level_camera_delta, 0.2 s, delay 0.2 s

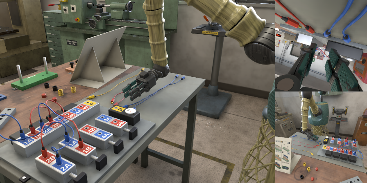R -43 478 1013, -69 27 -67, 69 0 -72, 33. Camera 548, 0 42 91, 100 1 0

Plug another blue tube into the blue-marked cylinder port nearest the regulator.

R490525491500500500485
